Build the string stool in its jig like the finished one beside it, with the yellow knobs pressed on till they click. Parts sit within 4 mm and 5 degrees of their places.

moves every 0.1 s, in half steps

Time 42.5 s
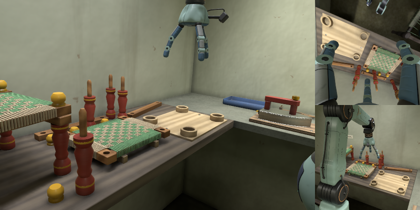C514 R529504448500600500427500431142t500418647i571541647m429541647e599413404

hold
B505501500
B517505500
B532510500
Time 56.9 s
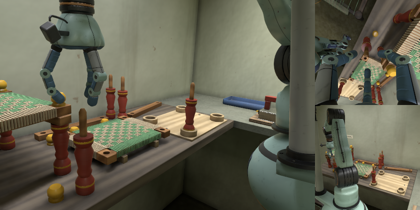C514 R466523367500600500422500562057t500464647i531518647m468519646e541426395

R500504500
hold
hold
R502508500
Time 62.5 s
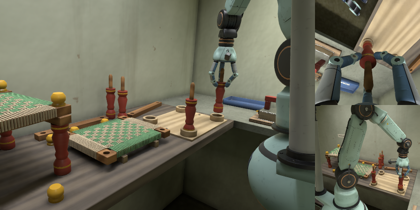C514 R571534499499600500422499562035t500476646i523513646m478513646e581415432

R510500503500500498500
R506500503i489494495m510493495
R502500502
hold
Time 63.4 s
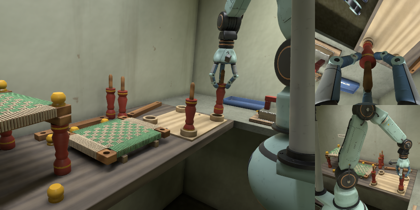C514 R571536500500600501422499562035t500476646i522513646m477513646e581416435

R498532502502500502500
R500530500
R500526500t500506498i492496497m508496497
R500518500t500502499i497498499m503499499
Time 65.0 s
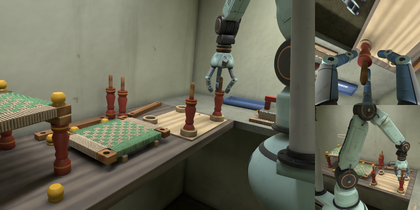C514 R568540498499600502422498562056t500464646i531518646m468518646e580416434

R426480452
R415480447
R409480450498500500500
R404480460
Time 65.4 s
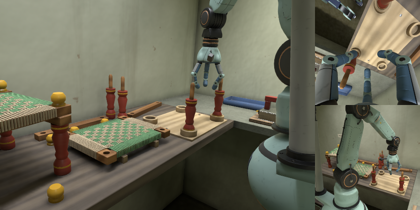C514 R552535488499600502422498562056t500464646i531518646m468518646e578414426

R398480471
R399480484
R398480494
R393480501
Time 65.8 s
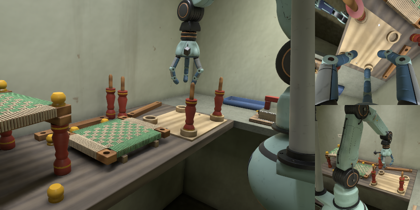C514 R531530482500600501422499562056t500464646i531518646m468518646e572415427

R395480507
R396480509
R396480509
R395480509500500500500
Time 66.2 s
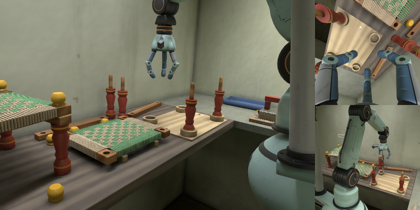C514 R505525483500600501422500562056t500464646i531518646m468518646e562420432

R393480507
R393478507
R399480508
R415486507500500502500
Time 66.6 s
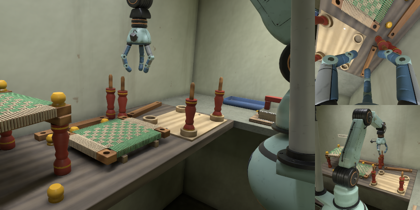C514 R482521485501600501422500562056t500464646i531518646m468518646e549429437

R431494505
R453504503
R474514503
R490516501
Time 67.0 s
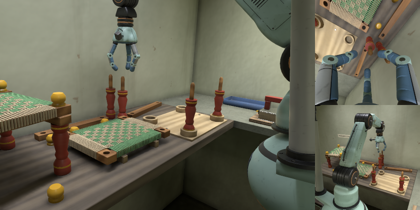C514 R471521485500600500422500562056t500464646i531518646m468518646e542436439

R496514500
R500508500
R500506500
hold
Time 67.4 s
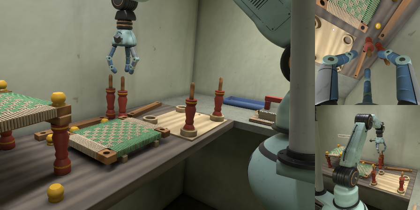C514 R471523486500600500422500562056t500464646i531518646m468518646e541437439

hold
hold
R500508502
R498518502
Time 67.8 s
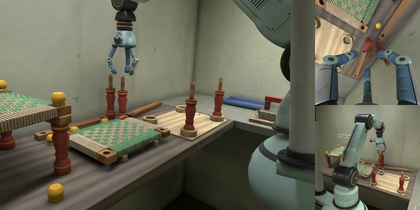C514 R471525486500600500422500562056t500464646i531518646m468518646e541437440

R496536502
R494552501
R496556502
R496556502
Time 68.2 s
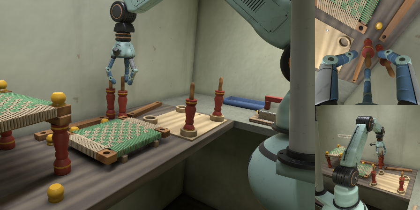C514 R470534486500600500422500562056t500464646i531518646m468518646e538440441

R498554502
R500550500t500505500i495497500m504498500
R500538500t500511500i490494500m510495500
R500524500t500511500i490494500
